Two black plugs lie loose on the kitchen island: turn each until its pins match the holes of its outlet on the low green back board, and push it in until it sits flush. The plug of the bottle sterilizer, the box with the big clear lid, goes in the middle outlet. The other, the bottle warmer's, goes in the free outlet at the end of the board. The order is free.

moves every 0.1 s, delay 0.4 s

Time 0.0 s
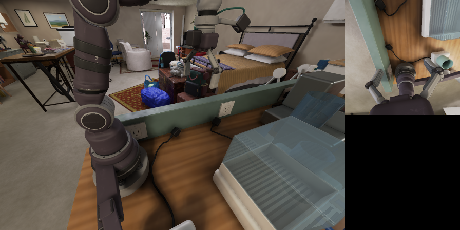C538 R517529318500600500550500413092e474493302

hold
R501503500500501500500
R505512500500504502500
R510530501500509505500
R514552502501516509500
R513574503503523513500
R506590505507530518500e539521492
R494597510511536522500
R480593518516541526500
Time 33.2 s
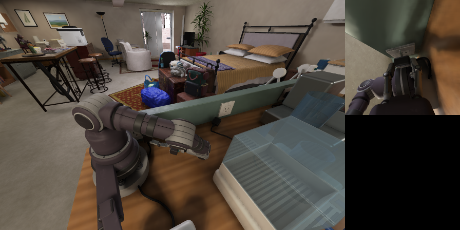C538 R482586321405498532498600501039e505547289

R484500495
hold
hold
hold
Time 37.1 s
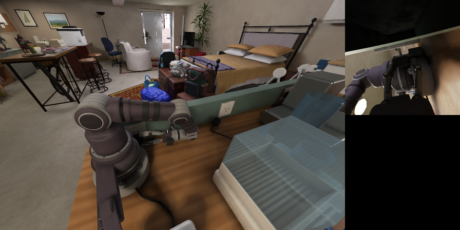C538 R474586319402497482496600503039e505546308

hold
hold
hold
R499500500
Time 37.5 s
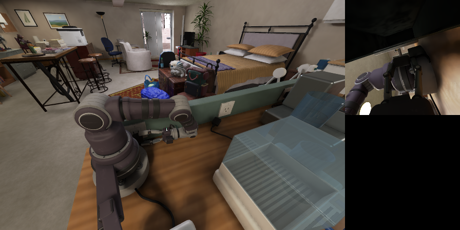C538 R473585320402501481502600495039e505544309

hold
R499500501500500501500
R499500501
R498500502501501501500
hold
R499500502
R499500502500501500500
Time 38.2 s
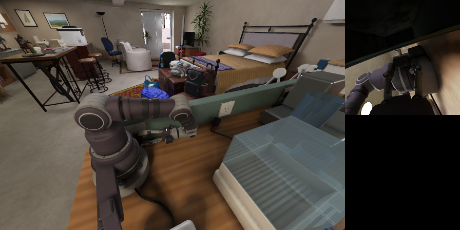C538 R473585320402500480501600494039e505544309

R499500502501502500500
R498500502
R498501502501502501500
R498501503501502501500
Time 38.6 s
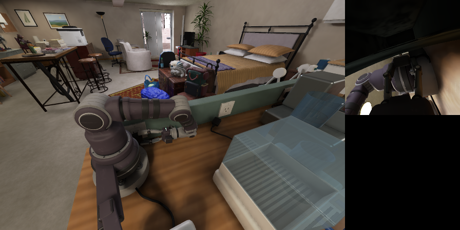C538 R473585320402500481501600495039e505544309

R497501503501503501500
R497501503502503500500
R497501503
hold
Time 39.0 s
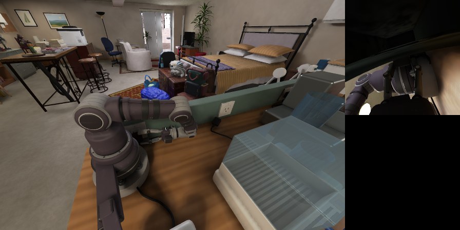C538 R472585321401499484500600496039e505545308

hold
hold
hold
R498501502501501500500
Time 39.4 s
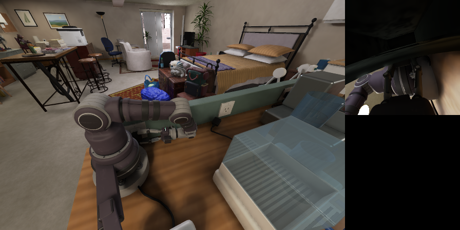C538 R472585322401499486500600498039e505545308

R497501503502502501500
R497501504502503501500
R496501506
R496501507
R496500506
R497500506
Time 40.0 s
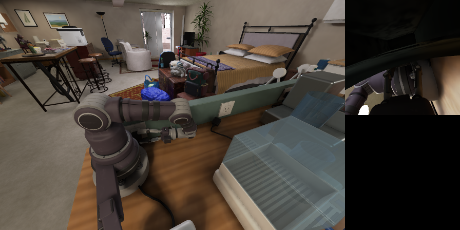C538 R471586322401499487499600498039e505545307

R496500507
hold
R496500507
hold
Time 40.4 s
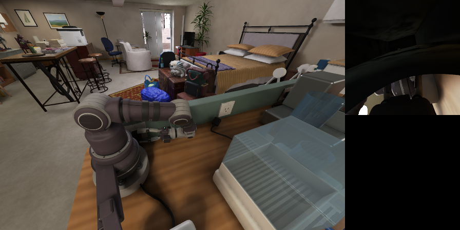C538 R471586323401499488499600499039e505546307

hold
hold
hold
R498500501
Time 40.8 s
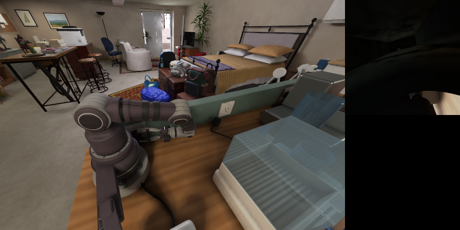C538 R471586324401499487499600499040e505546308

R500500498
R500500497
hold
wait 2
R500500500500500500500
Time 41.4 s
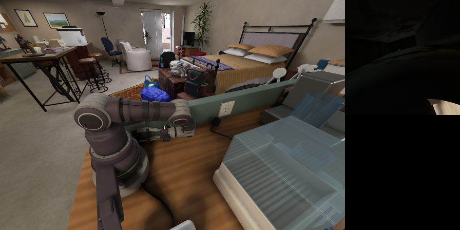C538 R471586324401499488499600500039e505546307

hold
hold
hold
R500500500500500500511
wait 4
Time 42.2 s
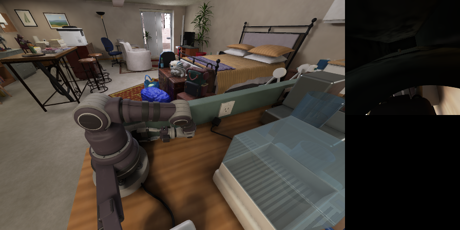C538 R470586324401499489499600500039e505546307

hold
hold
R508499494500499499500
R518497488501499498500
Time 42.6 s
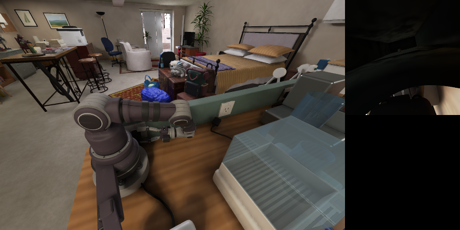C538 R470586324401499489499600500050e505546307

R527495488504498492500
R532493493508497486500
R534493499510496481500
R533493504512495478500
R532494507512496478500
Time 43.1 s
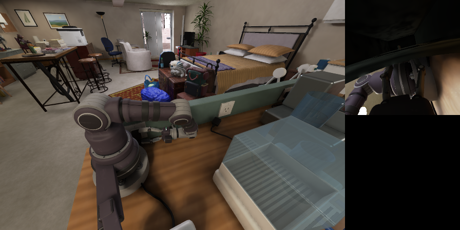C538 R475585321401502488502600501050e505544306

R531494509512496477500
R530495510512496478500
R530495510512496477500
R529496511512496477500
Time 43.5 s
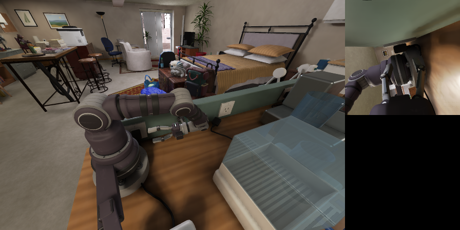C538 R486583322404525486524596513050e505536308

R529495511512496477500
R529496512512496478500
R529496512512496478500
R529497513512496478500
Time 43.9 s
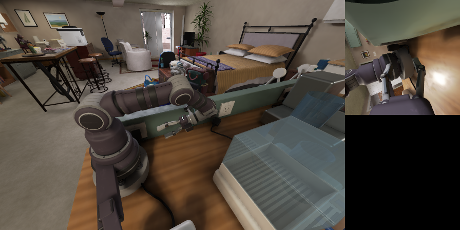C538 R495581325415550487546585527050e504529309

R529497513511496477500
R529497513512496477500
R529497514512496477500
R528497514512496477500
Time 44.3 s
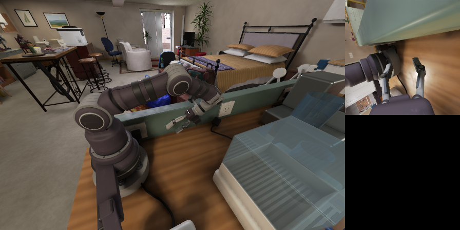C538 R505580329430571491563567540050e502524310

R529498514512496477500
R528498514512496477500
R529498515512496477500
R529499515512496477500
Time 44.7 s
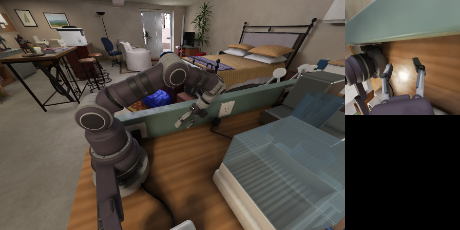C538 R514579333451587499575543551050e500519311

R529499515512496477500
R529500515512496477500
R529500515512496477500
R529501516512496477500
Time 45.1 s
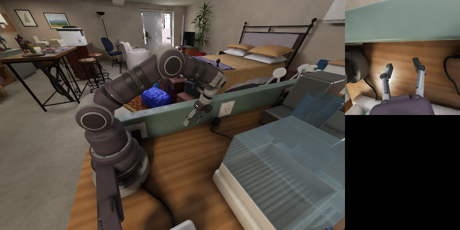C538 R523578338474596510580516558050e498515312

R529502516512496477500
R529503517512496477500
R530505517512496477500
R530509518512496477500
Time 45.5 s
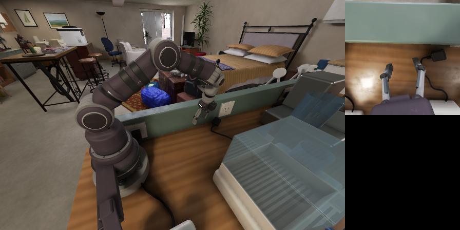C538 R534579344501597524577484562050e496512313

R531513519511496477500
R527517517509497481500
R521519514507498486500
R512516509
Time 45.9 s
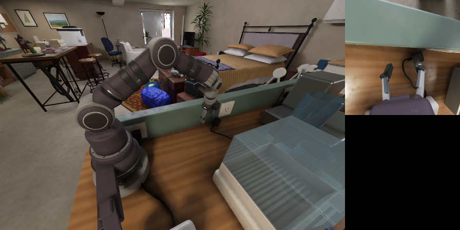C538 R542580349521591535568461562050e496513314

hold
hold
hold
hold
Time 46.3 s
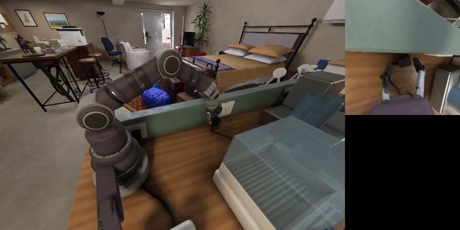C538 R549585354535583544558444559050e498519316

R502506503499499502500
R505511506498499503500
R507515509
R507515509
R505512507
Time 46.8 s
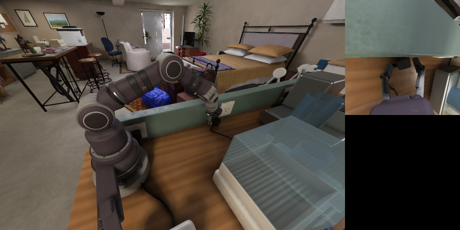C538 R550586354536582544557443559051e499520316

R503509505
R502506503
hold
hold
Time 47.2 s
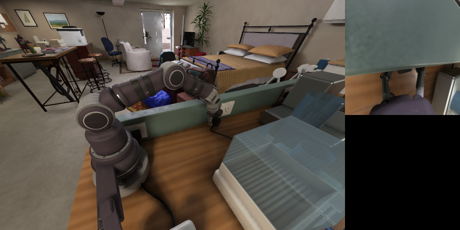C538 R552591357533584543558446561050e501527317

hold
hold
R500499500500500500460
R500499500500500500460
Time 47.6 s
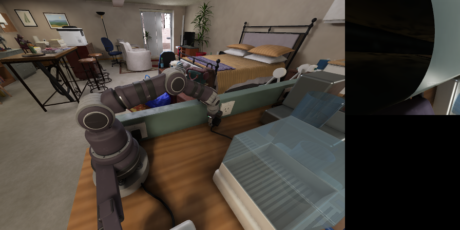C538 R552593358533584543558446561051e501529318

R500500500500500500460
hold
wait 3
R500500500500500500460
R500500500500500500460
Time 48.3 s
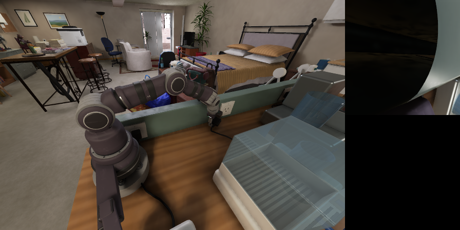C538 R552593358533584543558446561050e501529318

hold
hold
hold
hold
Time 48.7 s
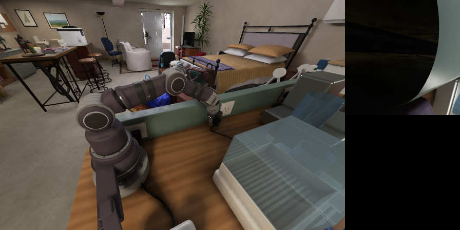C538 R552593358533584543558446561041e501529318

hold
R496496495499496501500
R492493490499492501500
R489491485498485501500
R487493483497481500500
R487494481496478500500
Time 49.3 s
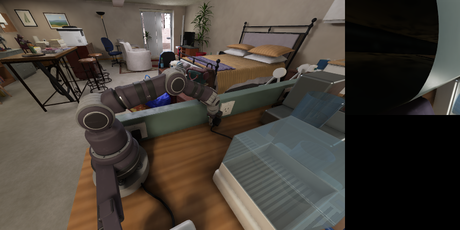C538 R552593357533584543558446561040e501529317

R486496482495476500500
R487497481495476500500
R487498482495475500500
R488499482495476500500
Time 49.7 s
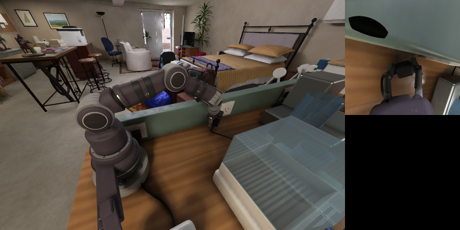C538 R548590352524585546546448572040e501525314

R489499483495476499500
R489500483495476499500
R489500483496475499500
R489501483496475499500
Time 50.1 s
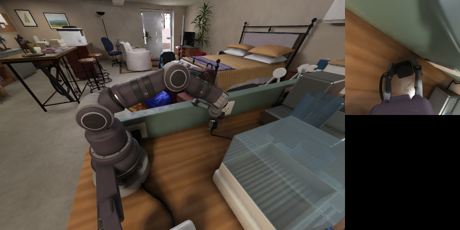C538 R544589347512588546524453585040e502524311

R490502483496476498500
R490503483496476497500
R490504484496477497500
R492505487497480498500
